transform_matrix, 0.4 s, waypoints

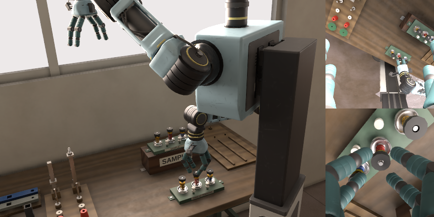R 211 -33 107, 0 0 -100, 97 23 0, 20, tips 18 -16 131, 19 20 132, -19 16 131, -19 -26 133. L 558 117 607, 0 0 -100, 0 -100 0, 112, tips 19 66 131, 19 -66 131, -19 -66 131, -19 66 131. Base. Camera -323 847 777, 57 -73 -37, -80 -59 -5
right matrix: -0.228 0.974 0.001 0.211 0.974 0.228 0.001 -0.033 0.001 0.001 -1.000 0.107; gripper: 0.020; thumb: 0.018 -0.016 0.131; index: 0.019 0.020 0.132; middle: -0.019 0.016 0.131; ring: -0.019 -0.026 0.133
left matrix: 1.000 0.000 -0.001 0.558 0.000 -1.000 0.000 0.117 -0.001 0.000 -1.000 0.607; gripper: 0.112; thumb: 0.019 0.066 0.131; index: 0.019 -0.066 0.131; middle: -0.019 -0.066 0.131; ring: -0.019 0.066 0.131
base: 0.000 0.000 0.000

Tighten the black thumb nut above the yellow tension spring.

right matrix: -0.895 0.446 0.000 0.201 0.446 0.895 0.004 -0.032 0.001 0.003 -1.000 0.122; gripper: 0.016; thumb: 0.019 -0.015 0.131; index: 0.019 0.017 0.131; middle: -0.019 0.016 0.132; ring: -0.019 -0.017 0.131
left matrix: 1.000 0.000 -0.002 0.559 0.000 -1.000 0.001 0.116 -0.002 -0.001 -1.000 0.606
